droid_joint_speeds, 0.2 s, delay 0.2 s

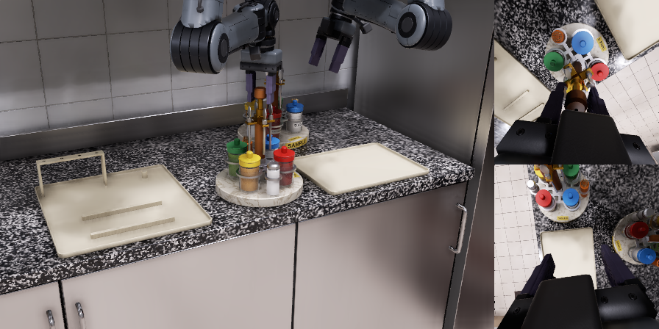R joints -24 -8 -5 127 40 -109 -132, 269 -165 1147, -3 37 -93, 100 9 0, 80. L joints -18 16 -43 120 -4 -97 1, 211 60 1096, -1 0 -100, -74 -67 0, 41. Torso joints 776. Base. Camera -1056 720 1522, 83 -41 -39, -44 -90 1

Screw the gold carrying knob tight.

[0.00, 0.00, 0.00, 0.00, 0.00, 0.00, 0.00, 0.15, 0.24, 0.17, -0.40, -0.01, 0.76, -0.02, 1.86, 0.57, 0.000, 0.000, 0.000, 0.00]
